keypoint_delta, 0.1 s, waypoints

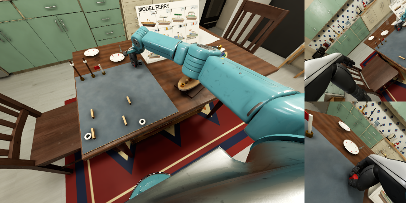R -109 416 585, 0 100 0, -45 0 89, 7, tips 15 35 124, 24 55 125, 6 58 125. L -464 40 15, 0 100 0, 43 0 -90, 96, tips 15 12 123, 21 -106 124, 4 -106 125. Base. Head -26 54. Camera 440, 0 81 58, 100 0 0

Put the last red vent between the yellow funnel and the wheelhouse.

R499499500499500506505500494t501510497i499495499m500495498 L500500500 B500499500 E501500
